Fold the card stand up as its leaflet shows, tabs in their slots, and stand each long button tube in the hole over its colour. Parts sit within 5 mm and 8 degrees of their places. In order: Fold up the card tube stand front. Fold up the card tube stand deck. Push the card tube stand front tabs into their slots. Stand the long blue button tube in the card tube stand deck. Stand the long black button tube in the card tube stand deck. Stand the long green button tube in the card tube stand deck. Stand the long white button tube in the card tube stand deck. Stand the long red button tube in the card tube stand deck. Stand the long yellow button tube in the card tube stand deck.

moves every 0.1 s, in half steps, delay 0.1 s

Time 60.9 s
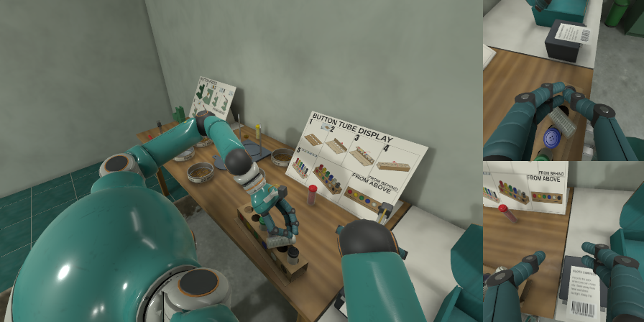C535 R563614326544574551576500435055t500463645i512536647m488536647e512568226 L522628346553574458436502423000t500507646i512494647m488494647e461586438

L503500504501492518500t500526500i500476500m500475500
L505500505500490526500t500520500i500479500m500479500
L505498503501488532500
L505500505501486534500
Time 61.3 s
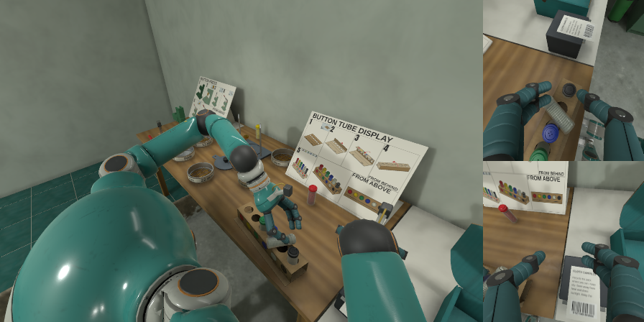C535 R563614326544574551576500435055t500463645i512536647m488536647e512568226 L522628346545580461441494420044t500532646i512471647m488470647e463584436

L503500506501486532500
L503500508499486533500
L505502507499486535500
L505504507501486534500
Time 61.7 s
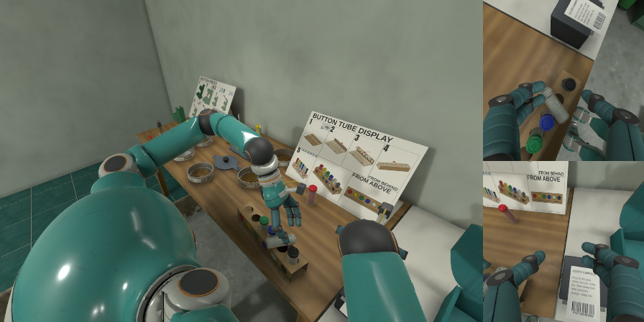C535 R563614326544574551576500435055t500463645i512536647m488536647e512568226 L523628348528589465452481414055t500537646i512464647m488464647e466582430

L505504507501486532500
L505504507501488532500
L505506507501488534500
L505506507501486534500
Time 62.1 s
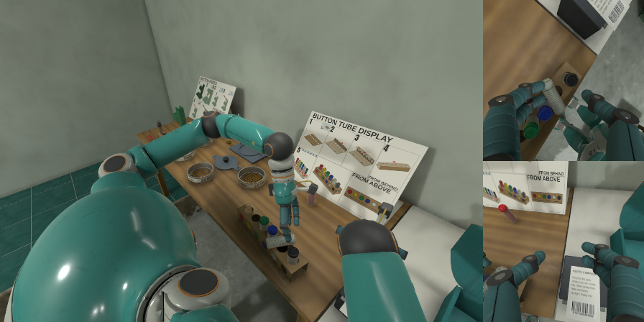C535 R563614326544574551576500435055t500463645i512536647m488536647e512568226 L524629349511594467465472410055t500537646i512464647m488464647e470582424

L503506506501486532500
L503508506501486532500
L505510507501486532500
L505510507501486532500
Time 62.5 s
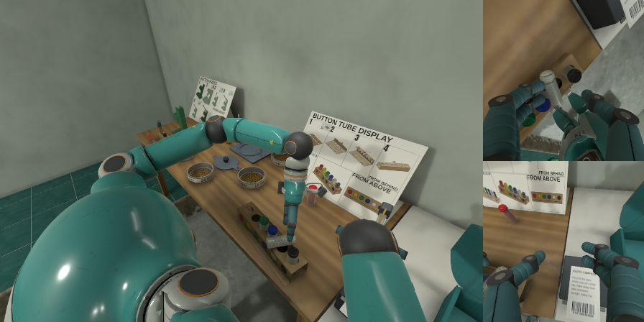C535 R563614326544574551576500435055t500463645i512536647m488536647e512568226 L524630351488594468484466407055t500537646i512464647m488464647e475583417

L505512507501486534500
L505514507501486534500
L505514507501486532500
L503514508501488532500
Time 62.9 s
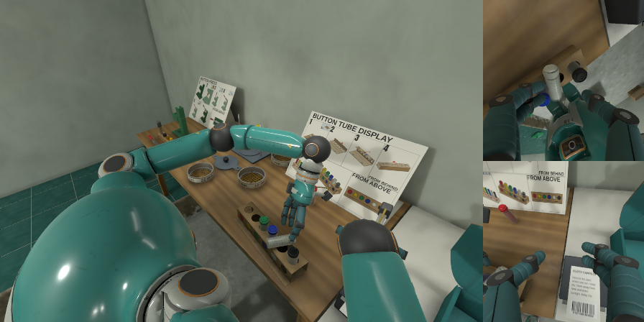C535 R563614326544574551576500435055t500463645i512536647m488536647e512568226 L525632352468588466503465406055t500537646i512464647m488464647e479587409

L503512508500490526500
L503510504501492518500
L500504502501496510500
hold
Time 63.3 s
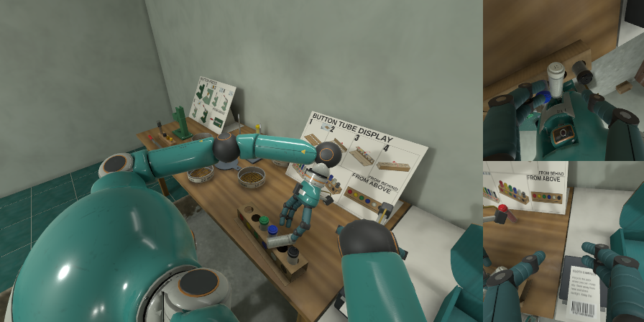C535 R563614326544574551576500435055t500463645i512536647m488536647e512568226 L525635354455581463516466407055t500537646i512464647m488464647e482591400

hold
L504512499t500498500i500502500m500502500
L506524501500502500500t500494500i500506500m500505500
L506534499
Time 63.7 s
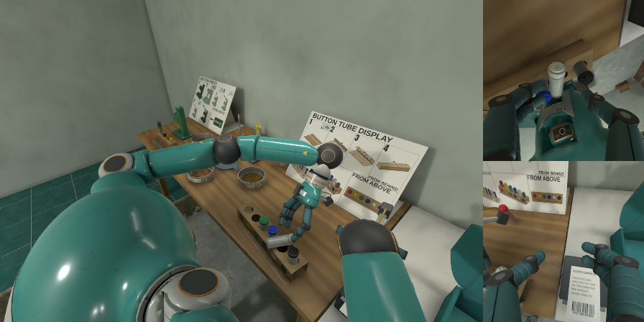C535 R563614326544574551576500435055t500463645i512536647m488536647e512568226 L525636354453580463518467407055t500536646i512464647m488464647e482591399

L504536499500502500500t500494500i500506500m500505500
L502532500500502500500t500494500i500506500m500505500
L500524502t500494500i500506500m500505500
L500516500t500494500i500506500m500506500
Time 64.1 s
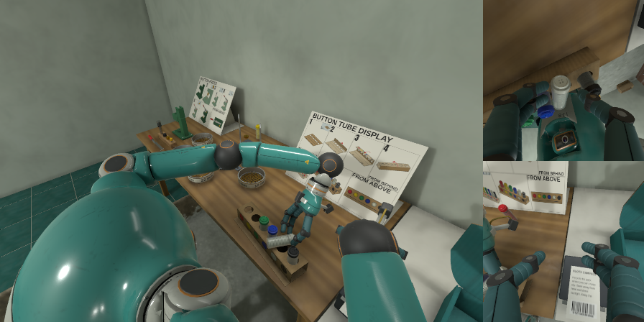C535 R563614326544574551576500435055t500463645i512536647m488536647e512568226 L526643354452580464516467407042t500530646i512471647m488470647e483595396

L500508500t500494500i500506500m500506500
Lt500494500i500506500m500506500
Lt500494500i500506500m500506500
Lt500499500i500502500m500506500
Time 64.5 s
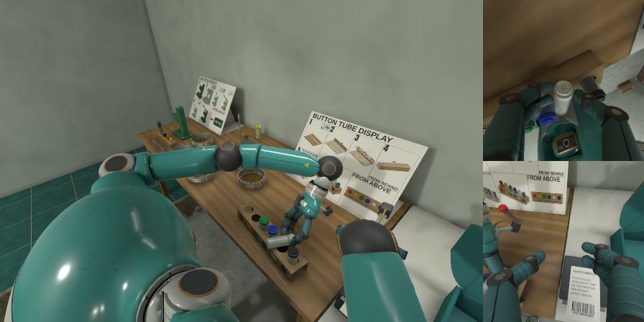C535 R563614326544574551576500435055t500463645i512536647m488536647e512568226 L526645354452580464516467407029t500523646i512477647m488476647e483597396

Li500501499m500506500
Lt500494498i500505498m500502499
Lt500489496i500508497m500504498
L501492496t500485495i500510497m500506497
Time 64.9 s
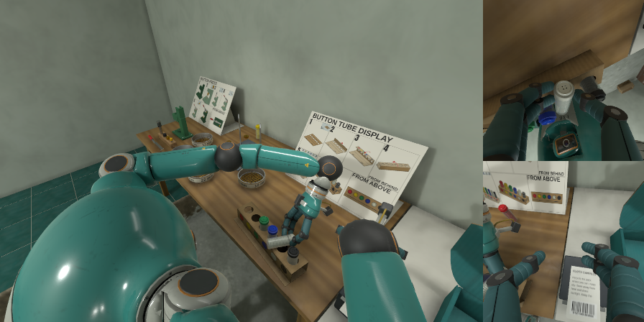C535 R563614326544574551576500435055t500463645i512536647m488536647e512568226 L526645354452580464516467407027t500523647i512478647m488480647e483597396

L501476494i500511497m500508497
L499444494499502496500
L497420496499504492500t500488496
L495428497495508483500
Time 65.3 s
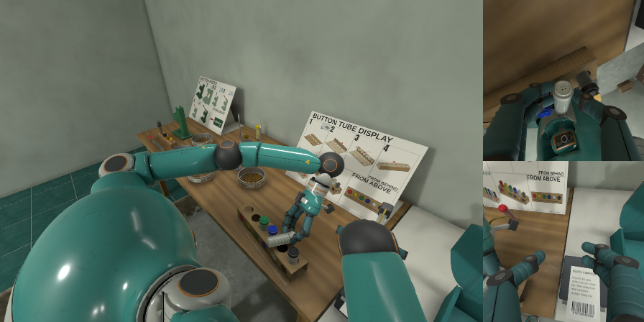C535 R563614326544574551576500435055t500463645i512536647m488536647e512568226 L526639353453580464515467407024t500520646i512479647m488479647e483593396

L493452497492512473500
L492470499491514469500e478470566
L492478499491514467500
L491482497491514467500
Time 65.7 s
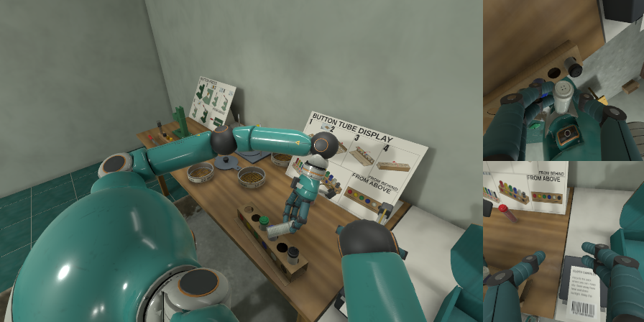C535 R563614326544574551576500435055t500463645i512536647m488536647e512568226 L525628352465586463501461408024t500520646i512479647m488479647e479585406

L491482497491514467500
L492484499491514467500
L492484499491514467500
L492484499491514469500
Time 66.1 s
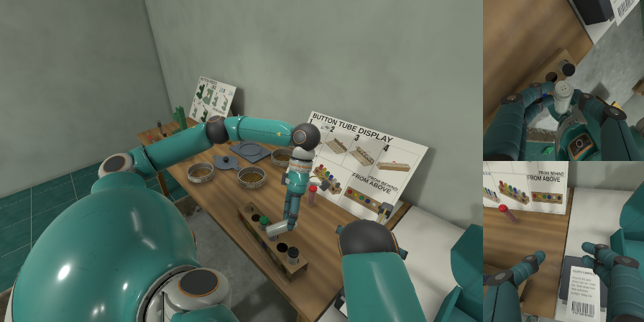C535 R563614326544574551576500435055t500463645i512536647m488536647e512568226 L524624352483590460482458411024t500520646i512479647m488479647e474582418

L491486497491514469500
L491488497491514467500
L492486499491514467500
L492488499491514467500
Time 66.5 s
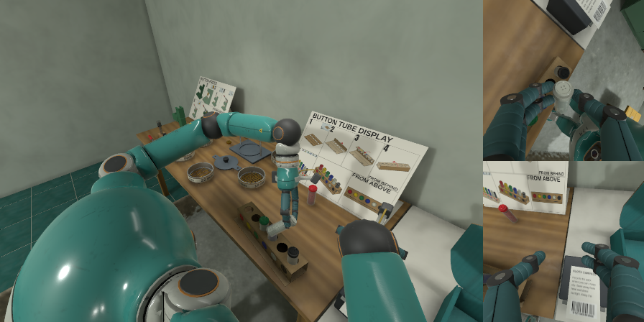C535 R563614326544574551576500435055t500463645i512536647m488536647e512568226 L522621351501589455463459417024t500520646i512479647m488479647e469583427

L492490499491514467500
L492492499491514469500
L492494499491514469500
L492498499491514467500
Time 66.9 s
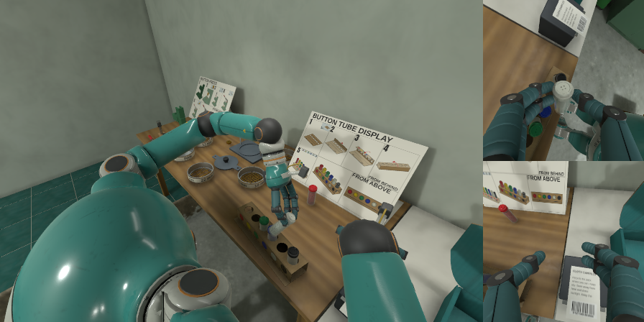C535 R563614326544574551576500435055t500463645i512536647m488536647e512568226 L521619351516585450447464423024t500520646i512479647m488479647e463586435

L494500499491514467500
L492502499493514467500
L492502499493514467500
L492502499491514467500e472530527
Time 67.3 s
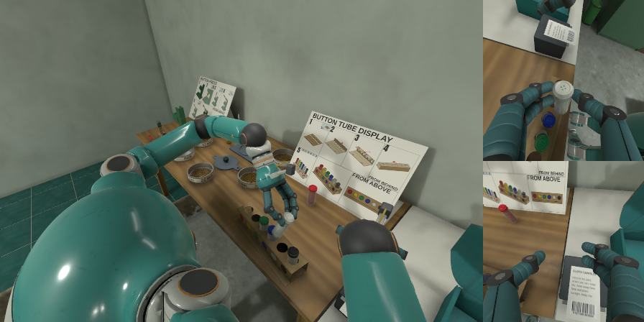C535 R563614326544574551576500435055t500463645i512536647m488536647e512568226 L520618350530576442432474431024t500520646i512479647m488479647e457591442

L494506499491514469500e473534524
L494508499491514469500
L494508499491514469500
L494506499494510475500
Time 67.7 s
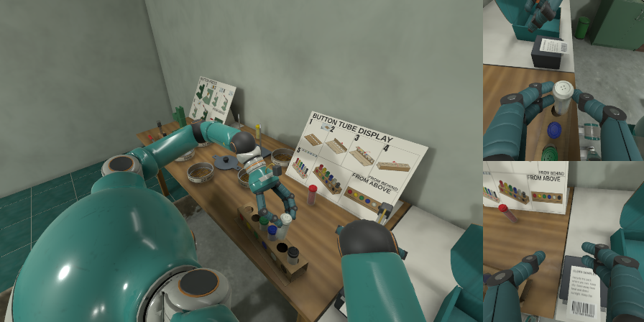C535 R563614326544574551576500435055t500463645i512536647m488536647e512568226 L518619350542561433420490441024t500520646i512479647m488479647e452599448

L496506501496506484500
L498502500499504492500
hold
hold
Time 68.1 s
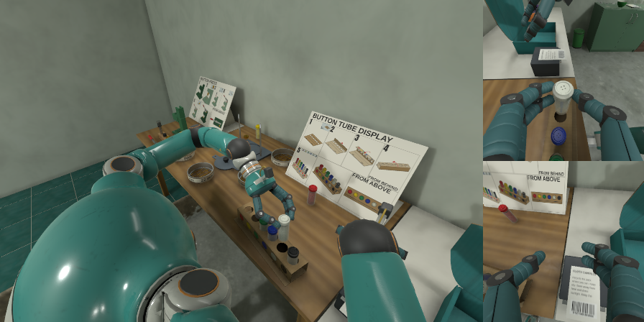C535 R563614326544574551576500435055t500463645i512536647m488536647e512568226 L517620350546553429416500446024t500520646i512479647m488479646e448605450

hold
L498528502
L499554504
L497554505
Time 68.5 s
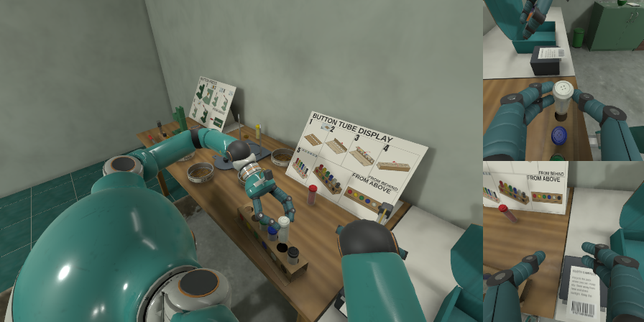C535 R563614326544574551576500435055t500463645i512536647m488536647e512568226 L517624350546553429416500446024t500520646i512479647m488479646e448606450

L498536502
L498526502
L500526502
L500532500
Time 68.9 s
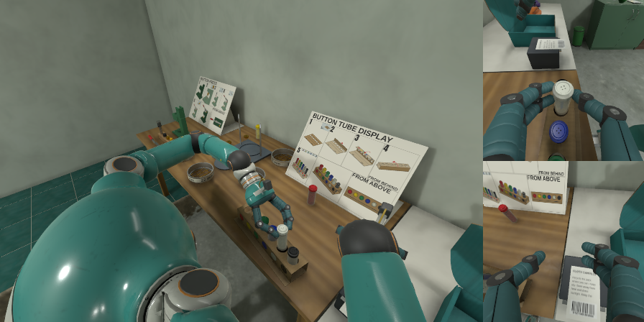C535 R563614326544574551576500435055t500463645i512536647m488536647e512568226 L517631350546553429416500446024t500520646i512479647m488479646e446612451

L502542500e496518499
L500546500
L500542502
L500530500
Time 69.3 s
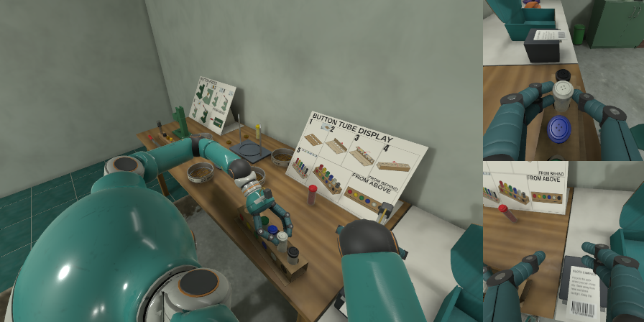C535 R563614326544574551576500435055t500463645i512536647m488536647e512568226 L517640350546553428416500446024t500520646i512479647m488479646e445616450

L500516500
hold
hold
hold
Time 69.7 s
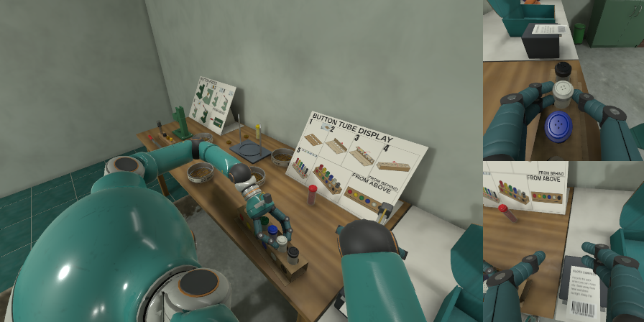C535 R563614326544574551576500435055t500463645i512536647m488536647e512568226 L517643350546553429416500446024t500520646i512479647m488479646e444619450

Lt500494499i500506499m500504499
L500498500t500501500i500501500m500501500
L500496500t500501500i500499500m500498500
L500494500t500502500i500497500m500497500
L500480500t500503500i500496500m500496500
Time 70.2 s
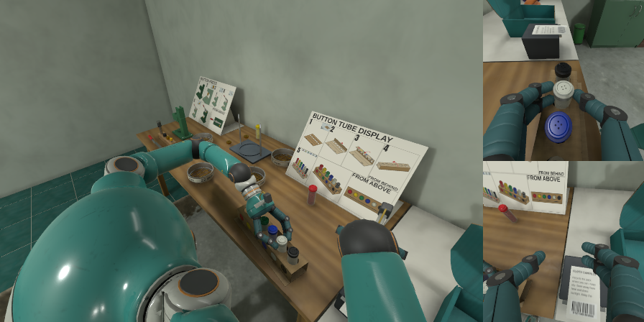C535 R563614326544574551576500435055t500463645i512536647m488536647e512568226 L517643350546553429416500446027t500522646i512477647m488478647e444618450

L503464504t500509499i500492499m500492500
L511446519502492502500t500515499i500487499m500487500
L522440537503484504500t500512500i500490500m500489500
L535458559503474506500t500507500i500493500
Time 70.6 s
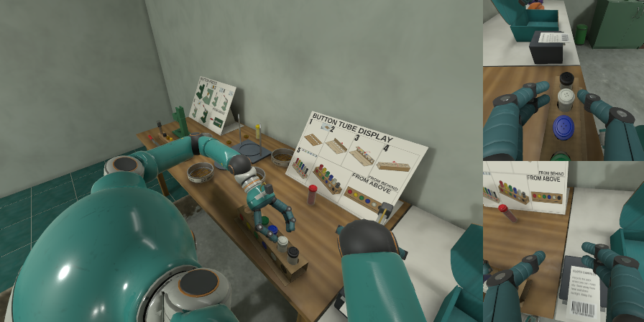C535 R563614326544574551576500435055t500463645i512536647m488536647e512568226 L518634353548554431418500443047t500533646i512468647m488469647e445614451

L546484576505468507500
L551494585505464507500e487472510
L551498585505464507500e493474505
L553498583505464507500e495478505
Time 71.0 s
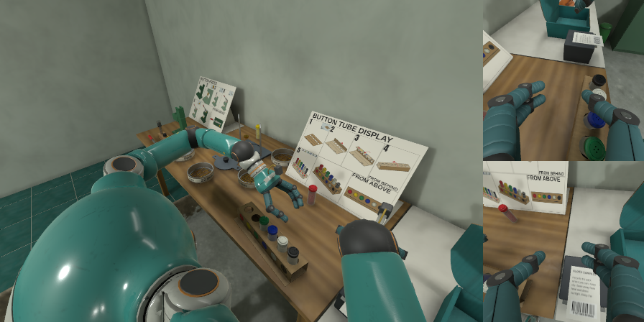C535 R563614326544574551576500435055t500463645i512536647m488536647e512568226 L527630367558559443431498428056t500537646i512464647m488464647e442607453

L553498583505464507500
L551498583505462507500
L551498583505462509500
L551500583505464509500
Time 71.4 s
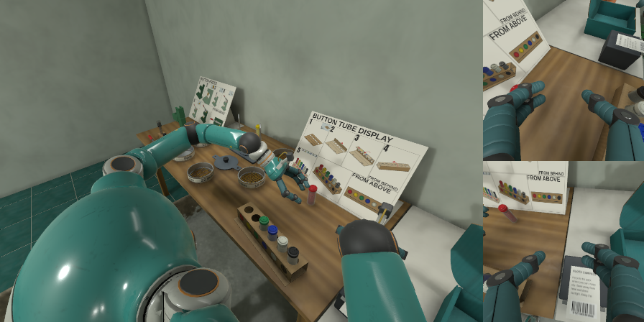C535 R563614326544574551576500435055t500463645i512536647m488536647e512568226 L539630386567564463453498412056t500537646i512464647m488464647e442603454

L550502577505466507500
L539504559505474505500
L524506539505482503500
L511504521
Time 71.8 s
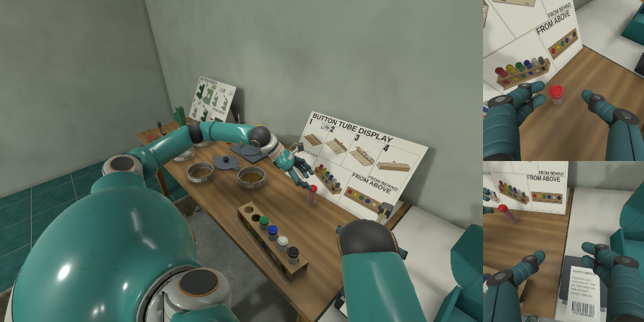C535 R563614326544574551576500435055t500463645i512536647m488536647e512568226 L550631403570570482476499403056t500537646i512464647m488464647e446600452

hold
hold
hold
L506508497t500495500i500505500m500505500
L512518496
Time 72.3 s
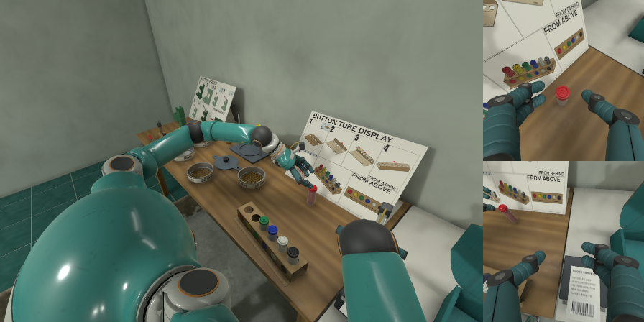C535 R563614326544574551576500435055t500463645i512536647m488536647e512568226 L551632405570570485478500402056t500537646i512464647m488464647e446600451

L514528498t500495500i500505500m500505500
L514532498t500495500i500505500m500505500
L510532499t500494500i500506500m500505500
L504530499t500494500i500506500m500505500
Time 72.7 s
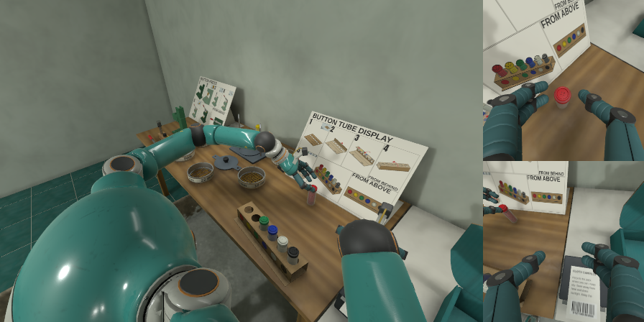C535 R563614326544574551576500435055t500463645i512536647m488536647e512568226 L553637404570570485478500402045t500532646i512469647m488469647e448603450

L502522500t500494500i500506500m500505500
L500514500t500494500i500506500m500505500
L500508500t500494500i500506500m500505500
L500504500t500494500i500506500m500505500
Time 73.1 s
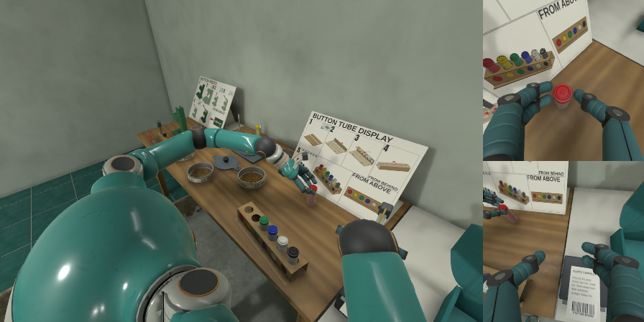C535 R563614326544574551576500435055t500463645i512536647m488536647e512568226 L554642404570570485478500402032t500524646i512476647m488475647e449606450

L500502500t500494500i500506500m500505500
Lt500499500i500501500m500506500
Lt500496499i500503499m500502499
L500498500t500493497i500505498m500504498
L500484500t500489496i500508497m500506497
L496462499
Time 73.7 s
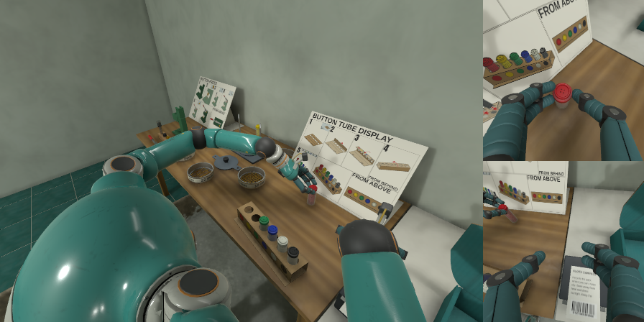C535 R563614326544574551576500435055t500463645i512536647m488536647e512568226 L554642404570570485478500402024t500520646i512480647m488479647e448606450

L485432496500504500500t500492497i500506498
L469416493500508500500t500493498i500505499m500505499e482450513
L441430485500516500500e461456524
L416456478502522502500
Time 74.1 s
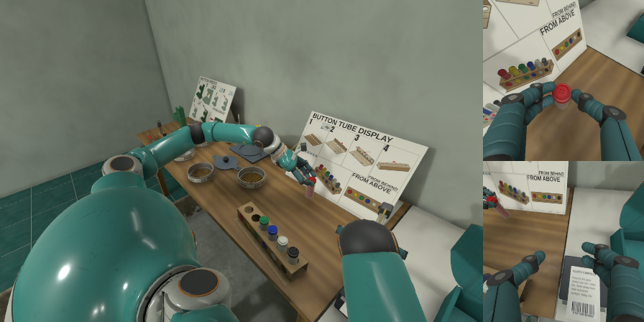C535 R563614326544574551576500435055t500463645i512536647m488536647e512568226 L550630403569570483476500403023t500520646i512480647m488479646e447599451

L403480476502526502500i500506498m500506498
L399492475502528502500t500492497i500507498m500507498
L397500475500530502500t500491497m500508498
L397502475500530502500i500508498
